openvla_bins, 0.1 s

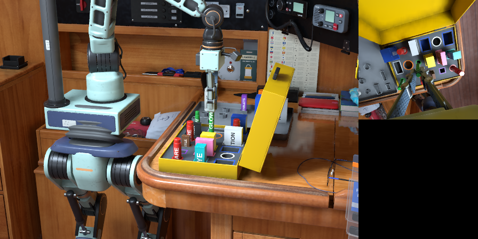R 105 -48 1761, 1 94 34, -26 33 -91, 15. Base. Camera 720, -1 -94 -34

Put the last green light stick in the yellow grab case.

128 131 129 128 128 128 19 128 128 128
